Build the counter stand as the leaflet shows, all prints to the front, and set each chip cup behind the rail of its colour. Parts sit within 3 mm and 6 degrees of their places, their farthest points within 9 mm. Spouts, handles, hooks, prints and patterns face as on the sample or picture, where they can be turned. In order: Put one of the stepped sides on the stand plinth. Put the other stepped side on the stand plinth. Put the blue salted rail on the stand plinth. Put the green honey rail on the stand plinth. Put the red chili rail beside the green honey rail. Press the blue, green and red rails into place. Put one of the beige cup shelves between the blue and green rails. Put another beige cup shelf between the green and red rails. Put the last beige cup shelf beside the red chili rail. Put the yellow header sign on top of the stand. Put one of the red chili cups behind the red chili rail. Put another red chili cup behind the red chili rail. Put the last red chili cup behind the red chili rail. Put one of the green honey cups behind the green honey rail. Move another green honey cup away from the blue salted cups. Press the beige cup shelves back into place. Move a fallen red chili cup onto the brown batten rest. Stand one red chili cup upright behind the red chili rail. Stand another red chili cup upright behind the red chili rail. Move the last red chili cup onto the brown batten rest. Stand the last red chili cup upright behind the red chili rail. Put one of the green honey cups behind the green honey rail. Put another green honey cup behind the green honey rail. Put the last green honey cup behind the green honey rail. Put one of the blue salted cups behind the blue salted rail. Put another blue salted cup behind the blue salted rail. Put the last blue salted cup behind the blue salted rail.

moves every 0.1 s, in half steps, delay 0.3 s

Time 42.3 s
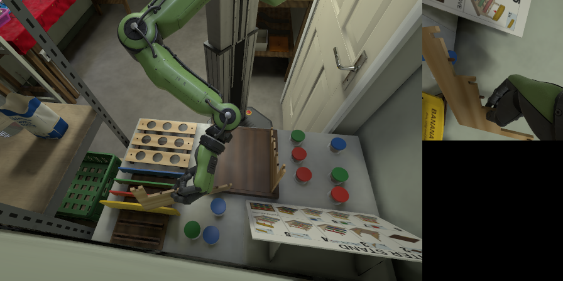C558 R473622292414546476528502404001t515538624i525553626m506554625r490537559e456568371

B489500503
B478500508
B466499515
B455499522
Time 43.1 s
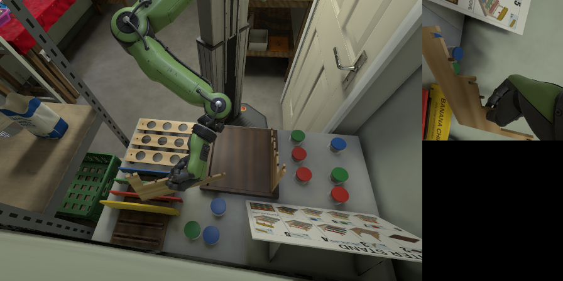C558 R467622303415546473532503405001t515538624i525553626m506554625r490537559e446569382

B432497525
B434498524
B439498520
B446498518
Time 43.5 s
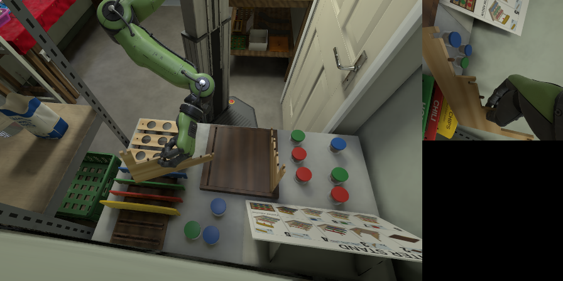C558 R459622319418546467539502408001t515538624i525553626m506554625r490537559e434569396

R501500498 B455498516
B465499510
B477499505
B489499502
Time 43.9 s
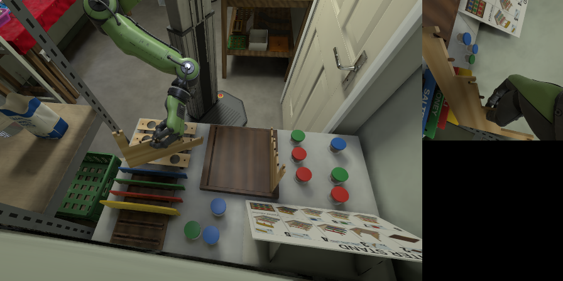C558 R452622332420546462544502410001t515538624i525553626m506554625r490537559e422569407

hold
hold
hold
hold
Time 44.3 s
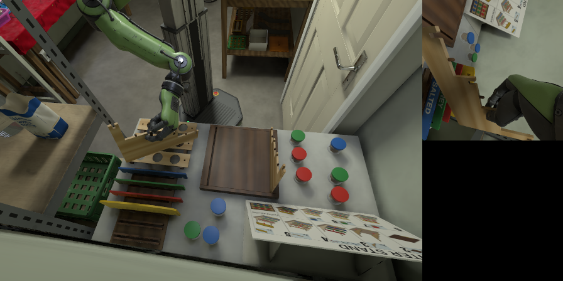C558 R449622335420546461545502411001t515538624i525553626m506554625r490537559e418568410

hold
R506502502501496498500 B500500500
R517506500503490497500
R532512500506482496500
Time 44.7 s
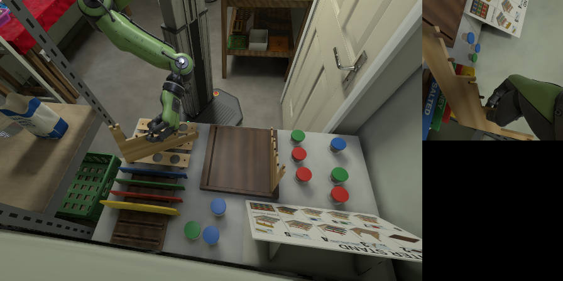C558 R449622335420546461545502411001t515538624i525553626m506554625r490537559e418568410

R540518501508476494500
R546522501509472493500
R550524503509470493500
R552524503509470493500
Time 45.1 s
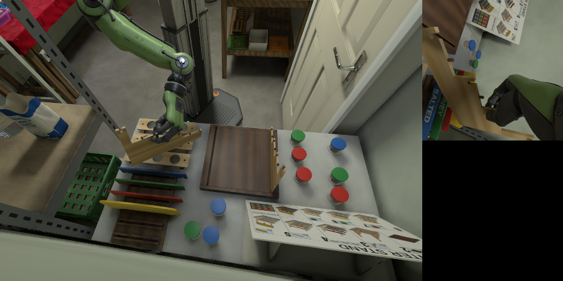C558 R455625334426549454555504416001t515538624i525553626m506554625r490537559e418568410

R552524503509470493500
R550522503507468492500
R547522504506468494500
R545522503506468494500
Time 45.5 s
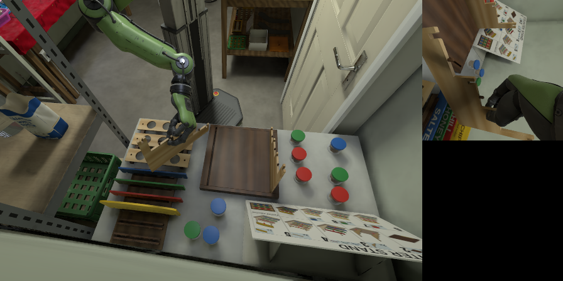C558 R466630334440556443572506430001t515538624i525553626m506554625r490537559e418571411

R547524504505468493500
R547524504503468492500
R545526505503468492500
R543526504501468492500
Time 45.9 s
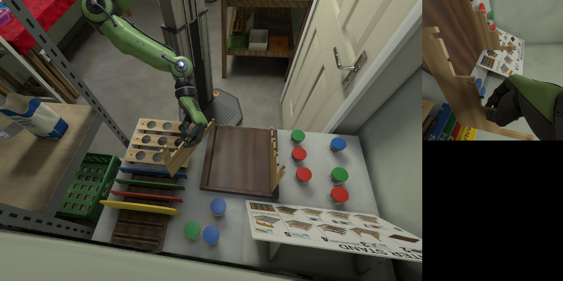C558 R477635335457561433586505449001t515538624i525553626m506554625r490537559e418574413

R542528506498468493500
R539528505496470492500
R530528504494472494500
R520522503495480496500
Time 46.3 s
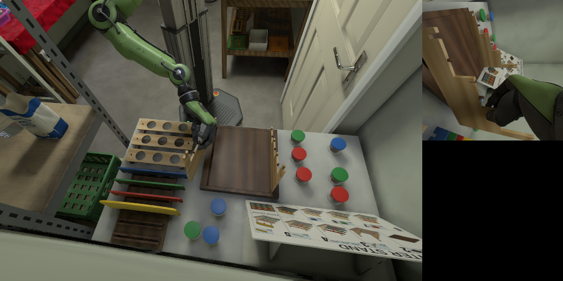C558 R486641335477563426595500470001t515538624i525553626m506554625r490537559e419582416

R510516501496488499500
R504506501498494499500
hold
hold
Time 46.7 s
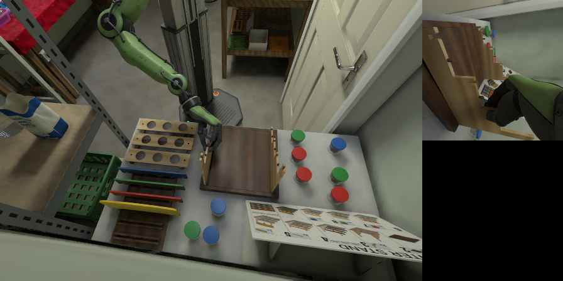C558 R492645336490561421599496484001t515538624i525553626m506554625r490537559e420588420

hold
hold
R501498503501498498500
R503498503501498496500
